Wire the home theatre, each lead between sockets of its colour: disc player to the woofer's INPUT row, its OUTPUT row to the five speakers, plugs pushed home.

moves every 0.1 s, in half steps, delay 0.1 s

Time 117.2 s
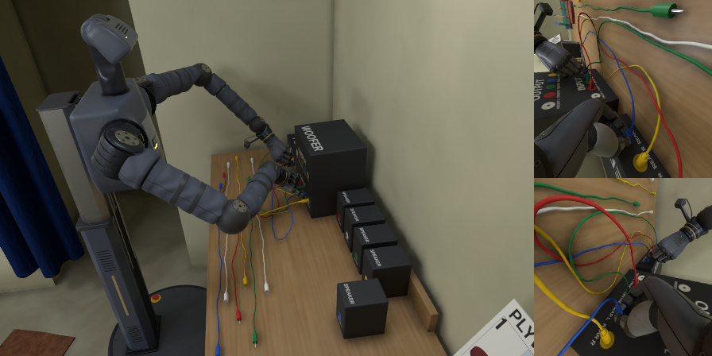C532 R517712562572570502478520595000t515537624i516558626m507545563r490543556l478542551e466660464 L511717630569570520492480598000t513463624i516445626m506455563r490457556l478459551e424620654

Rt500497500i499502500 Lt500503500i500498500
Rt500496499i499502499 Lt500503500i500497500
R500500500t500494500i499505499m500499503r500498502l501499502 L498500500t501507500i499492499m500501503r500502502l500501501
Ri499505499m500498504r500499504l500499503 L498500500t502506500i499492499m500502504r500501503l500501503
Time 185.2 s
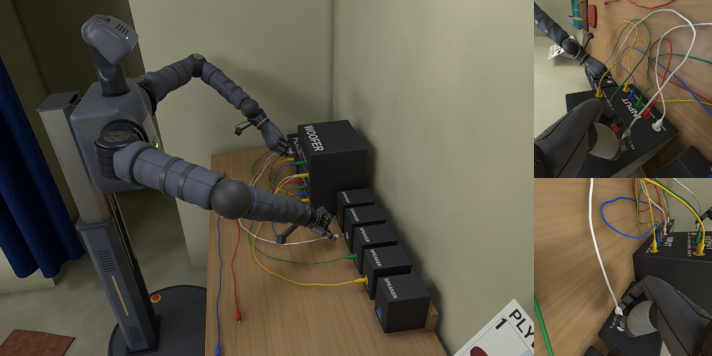C532 R539716505570571496485520597001t515536625i516559626m507544565r490542557l479541552e472625436 L508685595567571522489480597001t514464624i516441625m507455564r490458557l478459552e421611656

R516500502 L516498502
R512500502 L512498502
R510498502 L510500502
R508500499 L508500501
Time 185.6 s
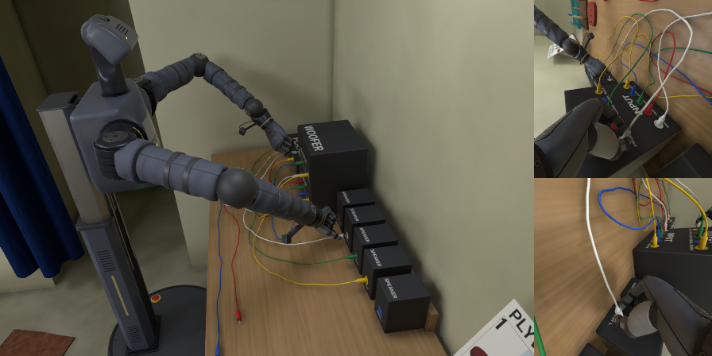C532 R542716505570571496485520597001t514535624i516558626m507544565r490542558l478541553e474622441 L511685596567571522489480597001t514464624i516441625m507455564r490458557l478459552e424610655

hold
R504500501 Lt500493498i501508498
Rt501509497i501490497r499500499 Lt499492498i501509497
Rt501511497i501489496m500501499l500500499 Lt500490497i502511496m500500499r500499499l500500499
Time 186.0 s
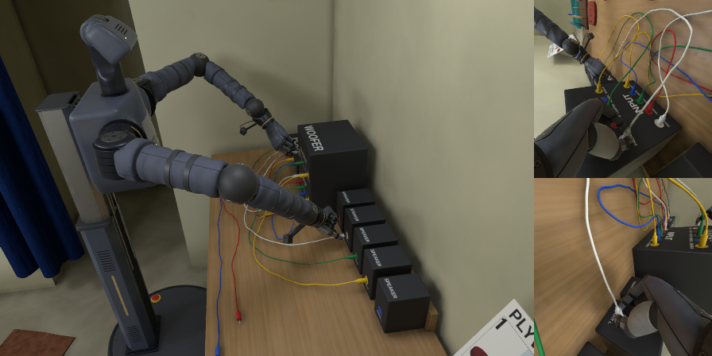C532 R543716505570571496485520597001t515535624i517558626m507544565r490542558l478541553e475621443 L512684596567571522489480597001t515464624i516441625m507455564r490458557l478459552e424609654

Rt501512497i502487496r500501498 L504500501t500488497i502512496
Rt501514496i502486495m500501498l500501498 Lt501487496i502512496
Rt501515495i502485495 Lt501486495i502513495
Rt501516494i502484494 Lm500500499
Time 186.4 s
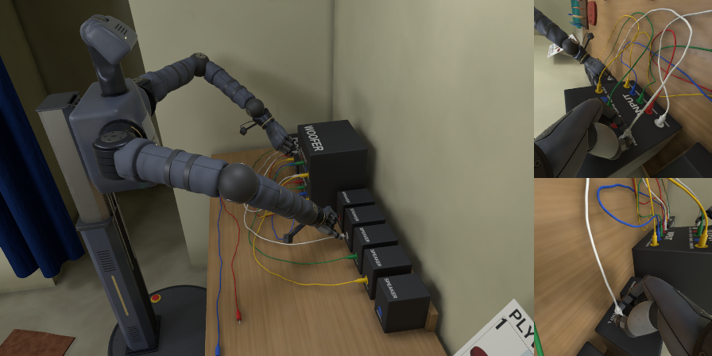C532 R543716505570571496485520597001t515536624i517558626m507545564r490543557l478541552e475620443 L512684596567571522489480597001t514464624i516442625m507455563r490457557l478459551e425609654

R502502500500500498500t502521492i504478491l501500500 L504500501500498502500t501481493i503519492m499500500
R502502500500502498500t503532485i506467483m500499501l501499501 Lt503470486i505529485
R502502500t505535482i508464480 L504498499500496502500t504465482i506534481
R504500501t503528487i506471486m499500500l500500499
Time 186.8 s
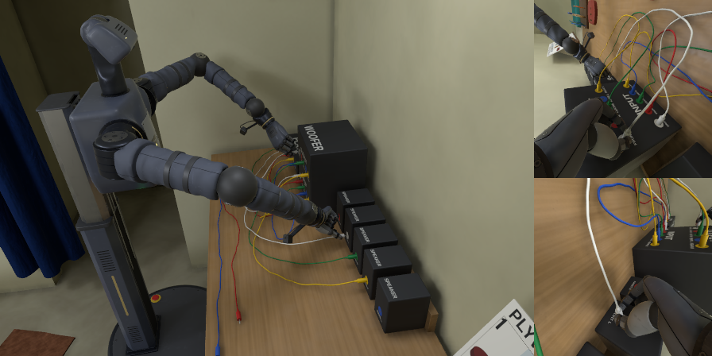C532 R543716505571571496486520597000t515537624i516558626m507545563r490543556l478542551e475622442 L512685596567571522489480597000t514463624i517442625m506455563r490457557l478459551e425609654

R506500501t503525489i505474488m500501499 L506500499
R508500501t503527488i505472486 L510502502500502500500m501500499
R510502500500498500500t504531485i507468483 L514500502500504500500r499500499
R516504499500494500500t504534483i507465481 L520500503500506498500
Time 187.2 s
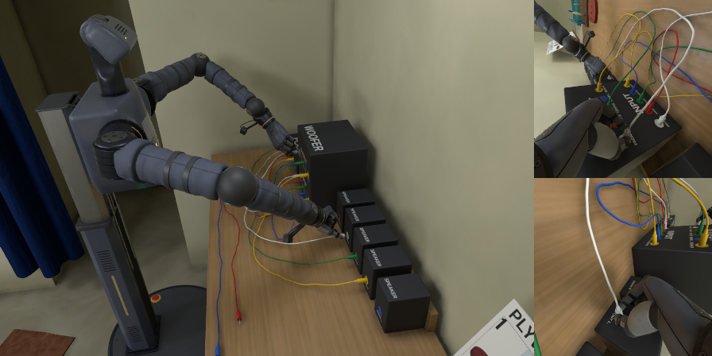C532 R544716505571571495486520597000t515537624i516558626m507545563r490543556l478542550e475622442 L512684596566572523488480597000t514463624i517442625m506455563r490457557l478459551e425609654

R526502500500492500500t505536481i507463479l500500501 L527500506500508498500e511496492
R535500499500492498500e515480545 L529500509500508500500e511506494
R533500497500494500500t504536481e509492532 L533498507500508498500
Re505496519
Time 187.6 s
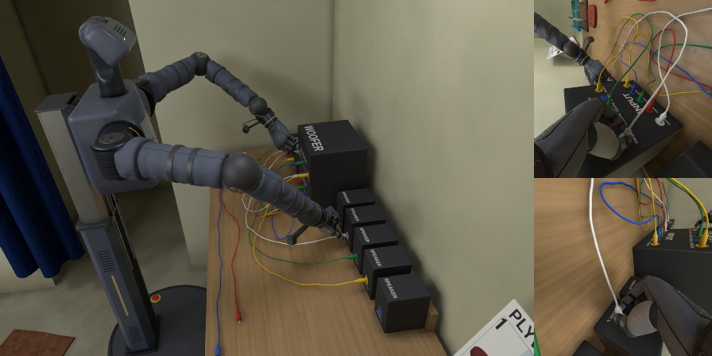C532 R546716505571571499481520596000t517537624i516558626m507545563r490543556l478542551e478617450 L514684596567572519493480598000t515462623i517442625m507455562r489457556l478459551e427609653

L530502505t504467483
R527504496
hold
hold
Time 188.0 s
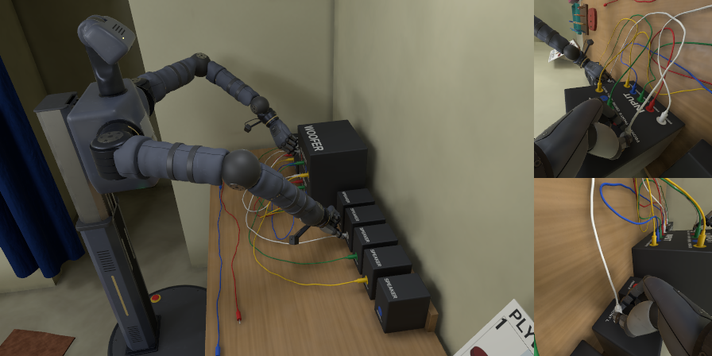C532 R546716505570571501479519596000t518538624i516558626m507545563r490543556l478542551e478617451 L515684596567572518495480598000t517462623i517442625m507455562r489457556l478459551e427609653

hold
R527504496498500498500e498510498
Re496516489
hold
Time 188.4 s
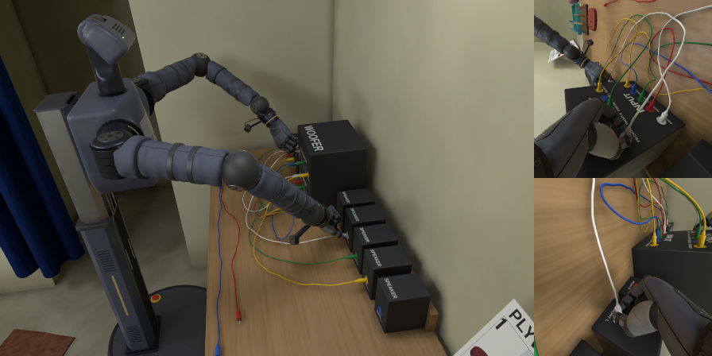C532 R546716506570571501478520596000t519538624i516558626m507545563r490543556l478542551e478617451 L515684596567572518495480598000t517462623i517442625m507455562r489457556l478459551e427609653

Rt502534482i508462478e495514491
hold
Re494518489
hold
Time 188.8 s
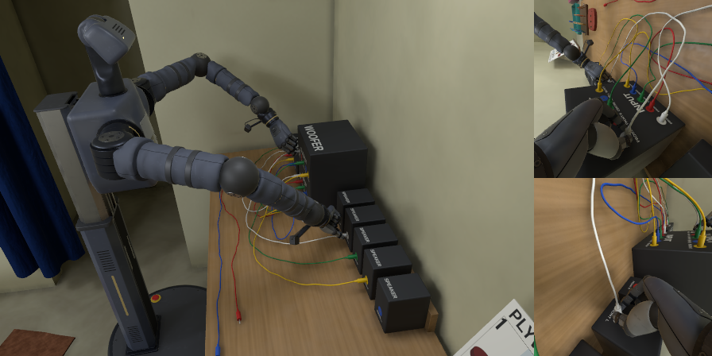C532 R546716506570571501478520596000t520538624i516558626m507545563r490543556l478542551e477620448 L515684596567572518495480598000t517462623i517442625m507455562r489457556l478459551e427609653

Re495520491
R525504496
Re495514493
hold
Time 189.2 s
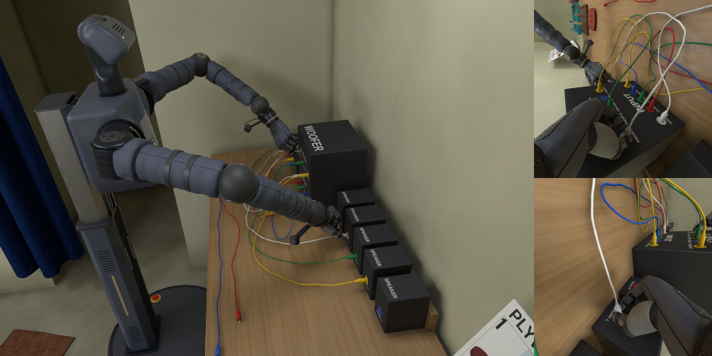C532 R546716506570571501478520596000t520538624i516558626m507545563r490543556l478542551e476623445 L515684596567572518495480598000t517462623i517442625m507455562r489457556l478459551e427609653

Re495518493
hold
Re495520493
hold
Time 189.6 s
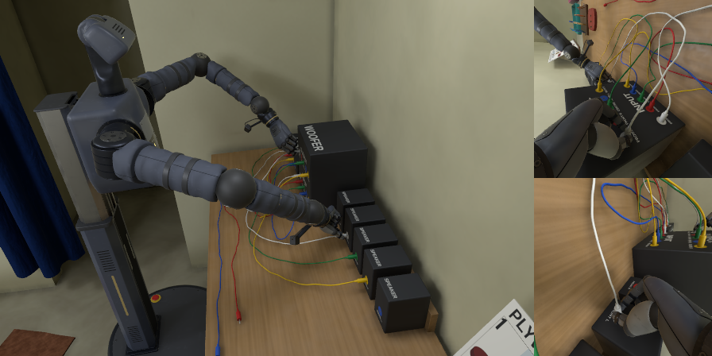C532 R546716506570571501478520596000t520538624i516558626m507545563r490543556l478542551e475625444 L515684596567572518495480598000t517462623i517442625m507455562r489457556l478459551e427609653

Re491522491
Re491528491
Re489528490
Re491530493
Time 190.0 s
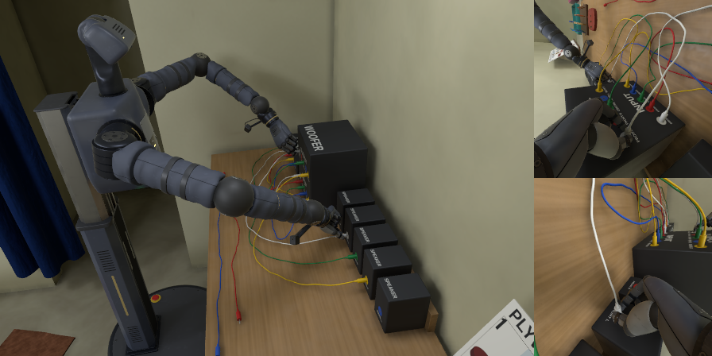C532 R546716506570571501478520595000t520538624i516558626m507545563r490543556l478542551e473628441 L515684596567572518495480598000t517462623i517442625m507455562r489457556l478459551e427609653

Re487532490
Re483540489
R521504495 L515502504
R513502492501502496500e488518488 L504502503
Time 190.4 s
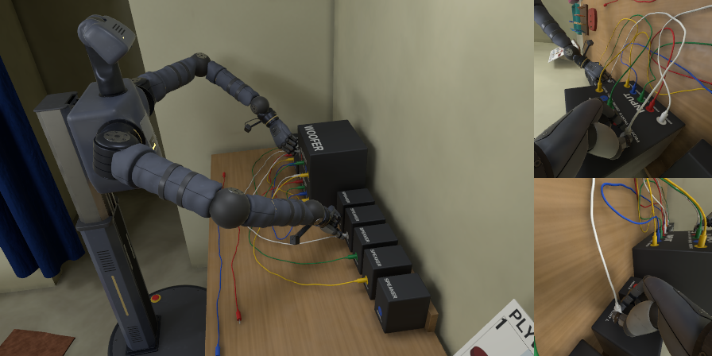C532 R546716506570571501478520596000t520538624i516558626m507545563r490543556l478542551e471634438 L515684596567572518495480598000t517462623i517442625m507455562r489457556l478459551e427609653

R513502494493500495500 L498504502
R514502498481498495500
R516500500470498495500
R520500499468500495500 Lt504473488i505529486l500499499
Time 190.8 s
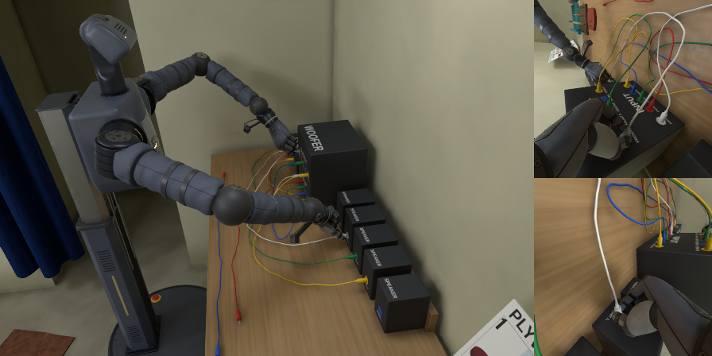C532 R546716505571570496477529593000t520538624i516558626m507545563r490543556l478542551e471632439 L515684596568571518495480598000t515462623i516442625m507455562r489457556l478459551e426609654

Re512482524 L504502501500500502500t503480492i503522491
R519500493506502499500 Lt504476490i505526488
R516502490524502502500 Lt504473488i503530485
R514500490532502501500 Lt504471485i501533481
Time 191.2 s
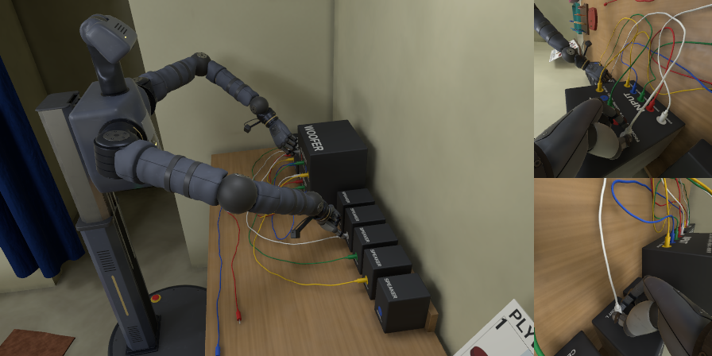C532 R547716506572569493477534591000t520538624i516558626m507545563r490543556l478542551e474628443 L515684597568571518495480598000t515462623i518441626m507455562r489457556l477458550e426609653

R512500490526502500500 L502502500t505477490i504526488
Lt505485494i503518492m500499499r500499499
R513500494 Lt505485495i503517493
hold
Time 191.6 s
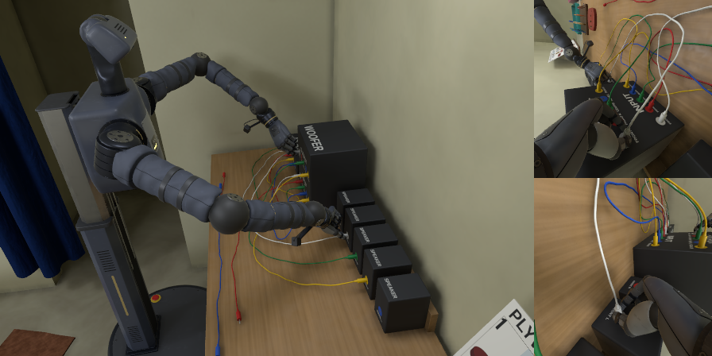C532 R547716505571571502476520595000t519538624i516558626m507545563r490543556l478542551e469637437 L515684597568571518495480598000t515462623i517441625m507455562r489456555l477458550e426609654

Lt504483494i502520492m500500501
R509500495 Lt505478491i503525489r500501501
R505500497 L500502500t505479491i503523490
R500500498 L500500502t504485494i503517493
